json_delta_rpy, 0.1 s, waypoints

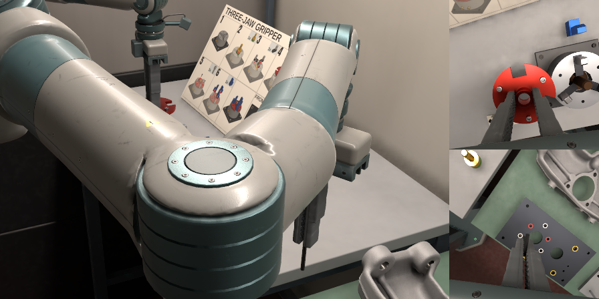R 349 -492 238, 0 0 -100, 29 -96 0, 4. L 551 258 112, -1 0 -100, -28 -96 0, 30. Base. Camera -148 -961 735, 53 70 -48, 80 -60 1

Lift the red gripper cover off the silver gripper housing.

{"right": {"position": {"x": 0.0, "y": -0.2, "z": -0.1}, "rotation": {"roll": -0.1, "pitch": 0.1, "yaw": -0.3}, "grip": 0.00}, "left": {"position": {"x": 9.1, "y": 31.8, "z": -56.8}, "rotation": {"roll": 0.1, "pitch": 0.0, "yaw": 0.5}, "grip": 0.00}}
